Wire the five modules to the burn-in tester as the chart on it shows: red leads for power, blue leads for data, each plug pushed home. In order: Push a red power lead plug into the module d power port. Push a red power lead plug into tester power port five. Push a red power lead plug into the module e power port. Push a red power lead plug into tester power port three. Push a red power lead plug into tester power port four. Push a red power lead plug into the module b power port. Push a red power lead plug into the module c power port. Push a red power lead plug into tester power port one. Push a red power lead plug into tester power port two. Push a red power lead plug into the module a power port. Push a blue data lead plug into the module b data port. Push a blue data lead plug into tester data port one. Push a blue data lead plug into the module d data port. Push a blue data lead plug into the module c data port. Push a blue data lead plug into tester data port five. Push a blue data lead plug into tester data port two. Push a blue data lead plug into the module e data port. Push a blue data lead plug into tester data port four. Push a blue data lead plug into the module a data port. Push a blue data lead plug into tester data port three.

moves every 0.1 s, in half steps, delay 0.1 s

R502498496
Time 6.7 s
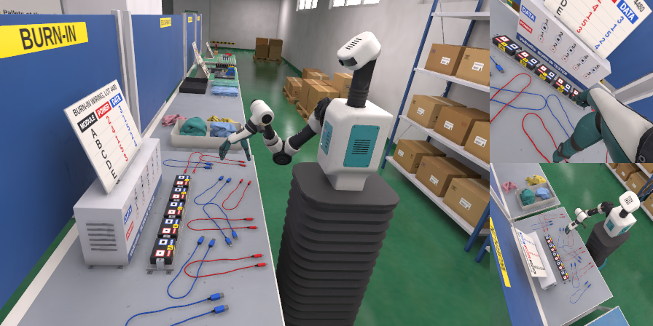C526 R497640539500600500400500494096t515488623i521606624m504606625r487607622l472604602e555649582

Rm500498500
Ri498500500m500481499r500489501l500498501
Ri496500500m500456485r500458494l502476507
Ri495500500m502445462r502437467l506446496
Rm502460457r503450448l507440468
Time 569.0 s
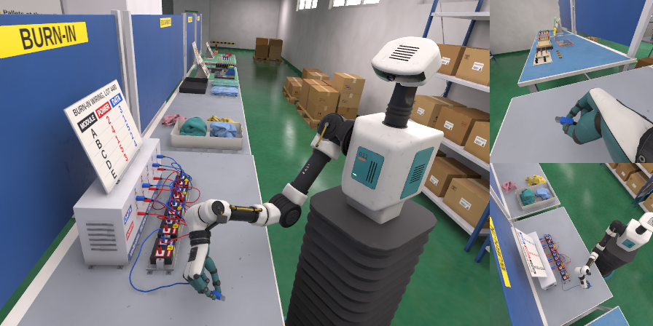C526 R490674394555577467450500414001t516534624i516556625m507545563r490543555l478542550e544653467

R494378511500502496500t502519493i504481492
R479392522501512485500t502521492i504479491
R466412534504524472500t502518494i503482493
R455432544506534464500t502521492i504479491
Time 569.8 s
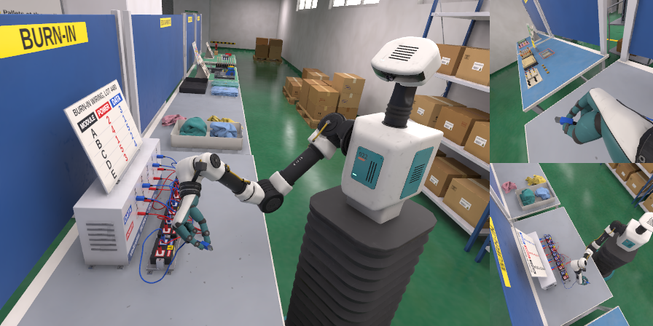C526 R478640405565561454431521431001t516534624i517556626m507545562r490543555l478542550e528644476

R477474529504530468500
R488484518504522477500
R497490510503514486500
R501496503502508492500
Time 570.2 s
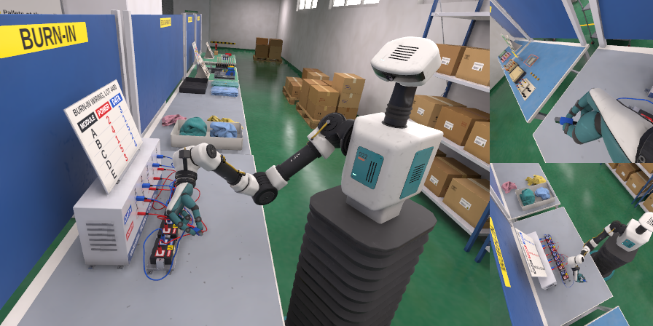C526 R473634410566548442425539447001t516534624i517556626m507545562r490543555l478542550e524642483

R503496499
hold
hold
hold
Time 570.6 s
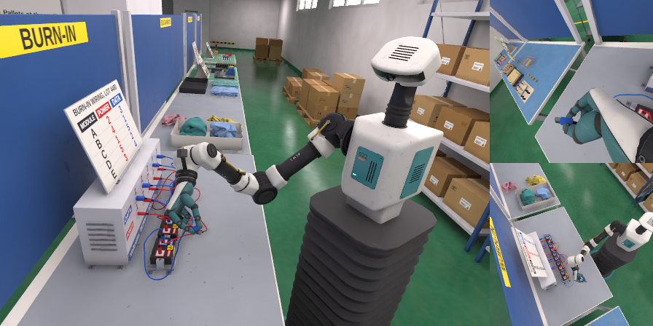C526 R473634411565546440424542450001t516534624i517556626m507545562r490543555l478542550e524642483

Rt503515495
B500500499
B504502490
B512505473
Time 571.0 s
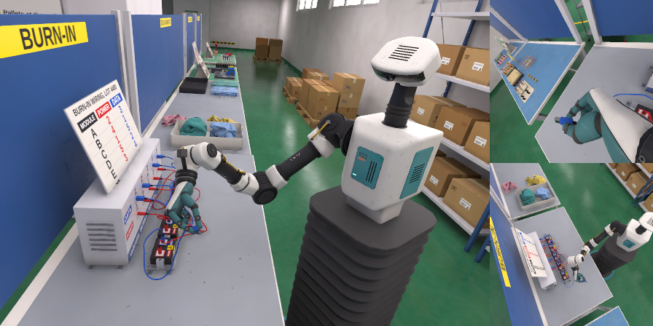C526 R473634411565546440424542450001t517534624i517556626m507545562r490543555l478542550e524642483

B520507455
B525509444
B528510439
B526509442
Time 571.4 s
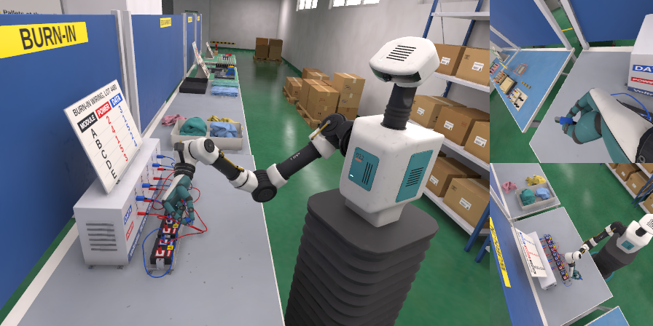C526 R465634421558546433419542459001t517534624i517556626m507545562r490543555l478542550e523642487

B521507451
B514505467
R509494505 B506503486
hold
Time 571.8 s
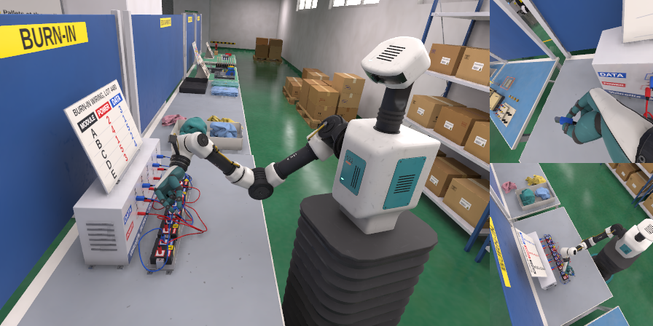C526 R454634434548546425414542471001t517534624i517556626m507545562r490543555l478542550e523642492

hold
hold
hold
hold
